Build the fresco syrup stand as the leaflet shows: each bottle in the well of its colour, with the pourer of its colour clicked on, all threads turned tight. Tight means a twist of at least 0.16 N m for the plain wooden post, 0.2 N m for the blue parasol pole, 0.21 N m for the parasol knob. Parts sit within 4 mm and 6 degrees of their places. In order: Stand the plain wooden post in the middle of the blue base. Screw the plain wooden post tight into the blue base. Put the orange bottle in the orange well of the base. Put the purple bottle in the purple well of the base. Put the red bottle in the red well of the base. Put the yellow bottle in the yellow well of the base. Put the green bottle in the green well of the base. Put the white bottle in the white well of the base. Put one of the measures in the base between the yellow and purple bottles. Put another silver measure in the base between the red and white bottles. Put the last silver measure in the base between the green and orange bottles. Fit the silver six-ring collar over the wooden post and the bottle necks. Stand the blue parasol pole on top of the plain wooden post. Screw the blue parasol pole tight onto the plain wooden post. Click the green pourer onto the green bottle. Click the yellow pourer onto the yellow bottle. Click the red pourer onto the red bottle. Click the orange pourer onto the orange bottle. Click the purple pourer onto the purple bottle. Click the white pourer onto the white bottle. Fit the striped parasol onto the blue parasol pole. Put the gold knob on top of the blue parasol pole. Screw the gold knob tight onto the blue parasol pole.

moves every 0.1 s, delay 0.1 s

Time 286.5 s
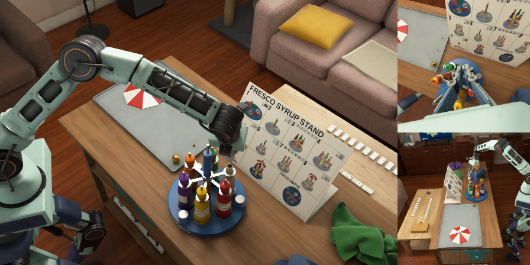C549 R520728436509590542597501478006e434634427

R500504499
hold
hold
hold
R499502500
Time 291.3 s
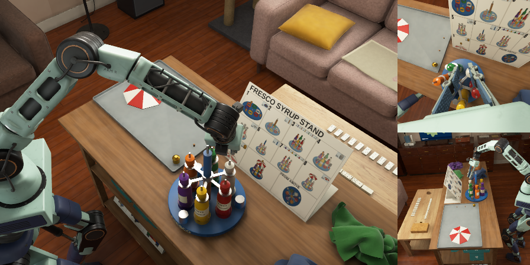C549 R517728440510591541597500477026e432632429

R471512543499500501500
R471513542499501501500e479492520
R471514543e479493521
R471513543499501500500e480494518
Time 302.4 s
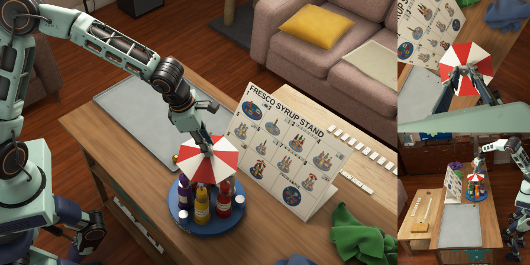C549 R503715430535594499497500400026e398619450

hold
R500502500500500500519
hold
hold
hold
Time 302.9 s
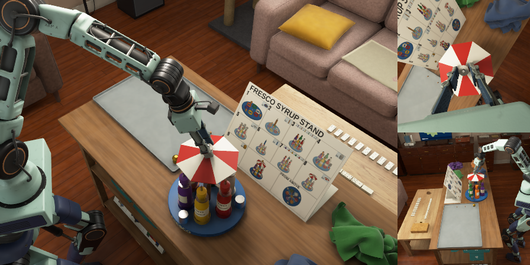C549 R503715430535594499497500400037e398619449

hold
hold
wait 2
R500488500
R499476502500501501500e493497500
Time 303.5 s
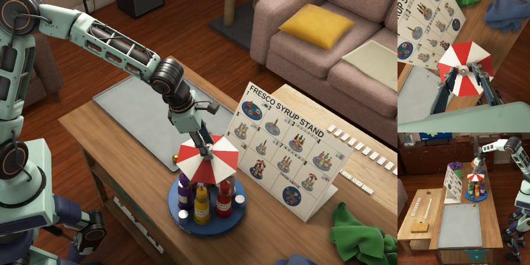C549 R503715430535594499497500400045e398619449

R492470510501503503500e489499505
R485473522501506506500
R478489534501509508500
R474509541501511510500
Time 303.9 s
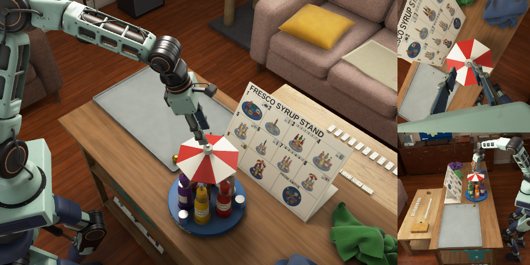C549 R498703436530596498491501400045e393618451

R473522543501511510500
R473528542502510510503e497517524
R475532537503509509500e499518522
R478537533503509508500
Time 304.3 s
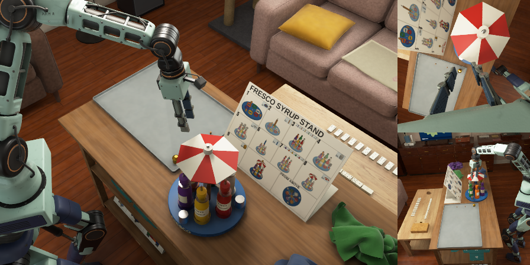C549 R486713455515599496475500403047e390624461

R481542529503508507500
R483547526502506506500
R487549520502505505500
R489552516502504504500e510522516
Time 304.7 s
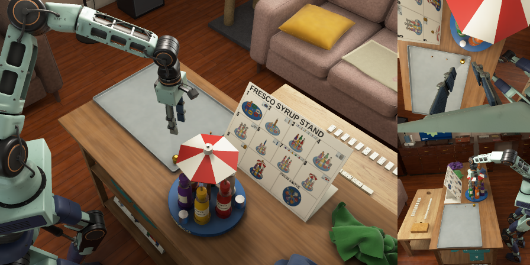C549 R478732467505600498464500407048e391632469

R492552512502503502500e510524515
R494553509501502502500e512524513
R496551506501502501500e514523511
R498547504e513522509
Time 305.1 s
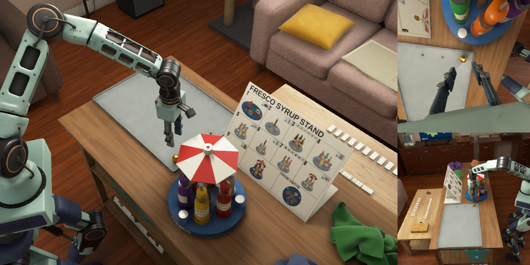C549 R475755472500600499460499408048e396643476

R499540502e511520507
R500529501e509515505
R500516500e505508502
Re502502500
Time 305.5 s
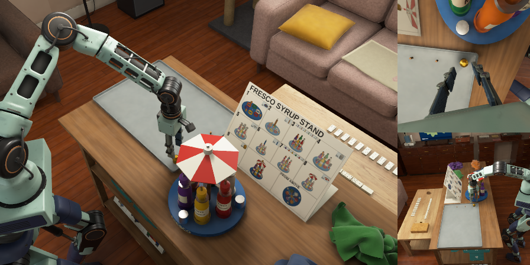C549 R474771472500600500459500409048e401652479

hold
R500499500
hold
hold
R501511500
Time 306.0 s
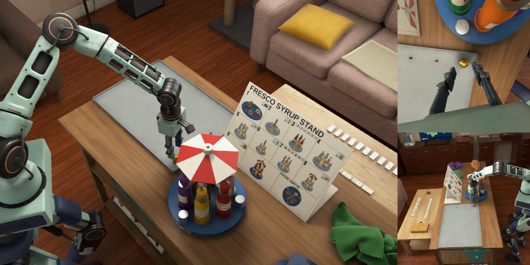C549 R474772472500600500459500409048e401652479

R502522499
R501524499
R500520499
R500516500e505512503
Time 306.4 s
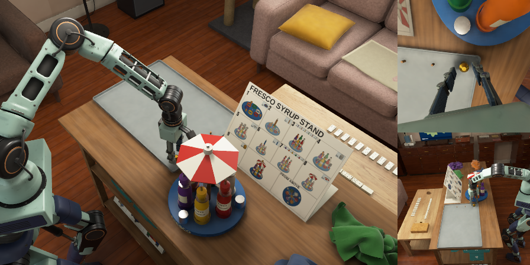C549 R474780472500600500459500409048e404656480

R500512500
R500506500
hold
hold
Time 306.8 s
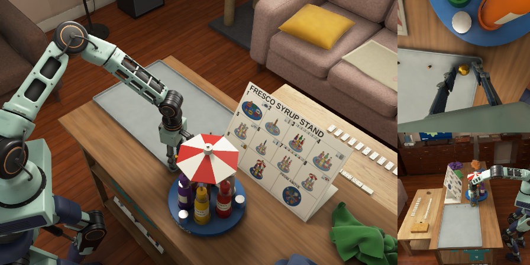C549 R474784472500600500459500409048e406660481

R500500500500500501460
R500500500500500501460
R500500500500500500460
R499500500500500500460
hold
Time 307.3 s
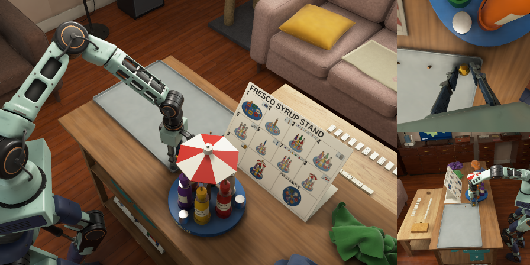C549 R474784472500600500459500409028e406660481

hold
hold
hold
R500486500
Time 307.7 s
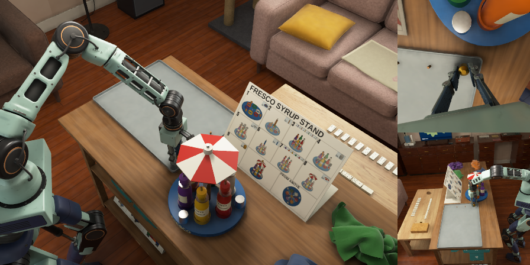C549 R474784472500600500459500409027e406660481

R501471500
R501457499e487476495
R501449498500499500500e484473493
R501445497e484471490
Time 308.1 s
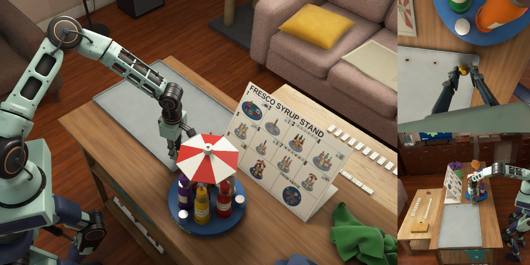C549 R475770472500600500459500409027e401650478

R502445496500498500500e487473488
R504445494500497500500e489475487
R505446493499497501500
R507447490499496501500
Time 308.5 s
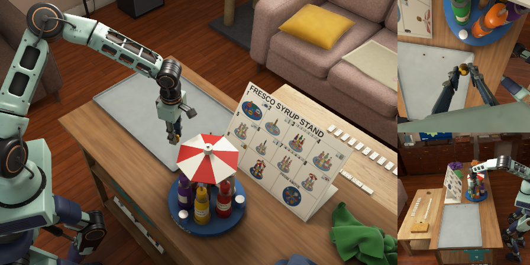C549 R476749470501600501462501408027e396641474

R508447488500494500500
R510448484500492500500e500481482
R513449481500490500500e504484483
R516455476500488501500
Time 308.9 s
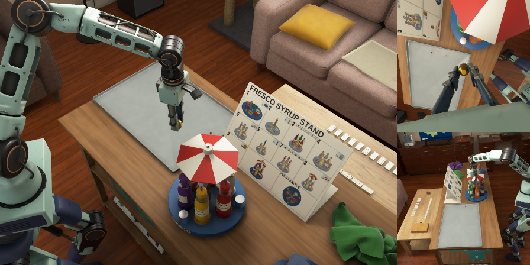C549 R480722464500600500472500404027e395629464

R520460470500486501500
R523467466500484500500
R524475464500482499500
R525480462499481499500e524499481
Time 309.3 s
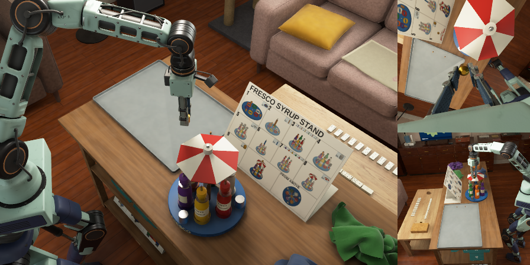C549 R488707453499600501491501400027e401625456

R525484462499482500500e525502482
R523489466500483500500e524503482
R520493470500485500500
R514501479500490499500
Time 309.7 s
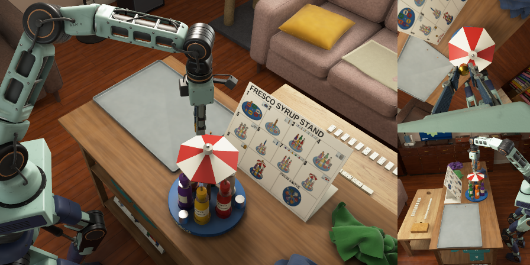C549 R499700435499600500522500402027e414626446

R509507487500494499500
R504505494
R501501499500499500500
hold
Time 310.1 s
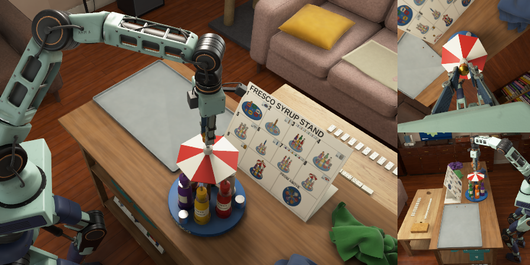C549 R503701430500600500529501404027e417626444

R500500500
hold
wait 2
R500504500
R501508500500500499500
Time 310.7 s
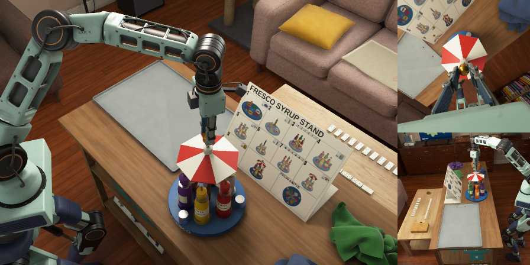C549 R503702430500600500530501405027e417626444

R501511500
R500512500
R500511500
R500508501
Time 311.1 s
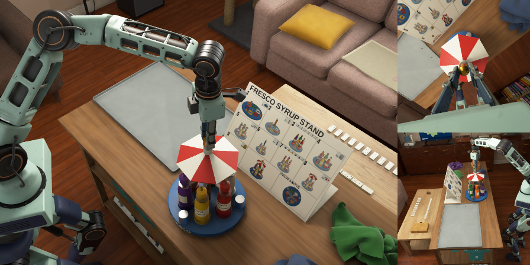C549 R503707430500600500530500405027e417627445

R500506500
R500504500
R500503500
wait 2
R500503500500500500520
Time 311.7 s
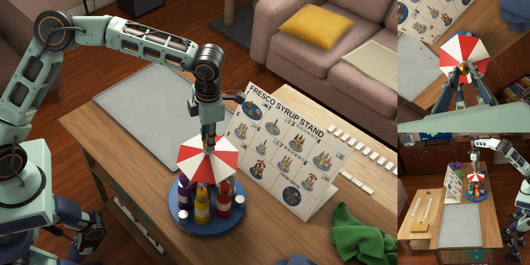C549 R503708430500600500530500405027e417627445

hold
hold
hold
hold
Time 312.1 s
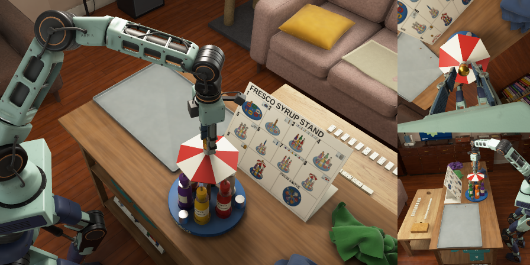C549 R503709430500600500530500405047e417628446

hold
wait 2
R500497500499500500500
R500494500499500500460
R500495501499500500460
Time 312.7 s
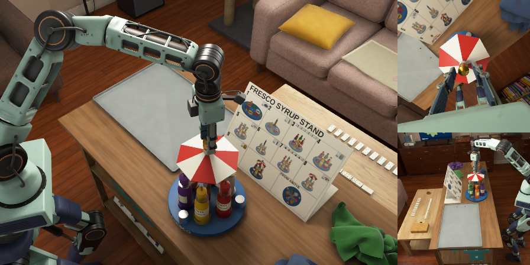C549 R503708430500600500530500405047e417627446

R500499500500500501460
R500501500500500501460
hold
hold
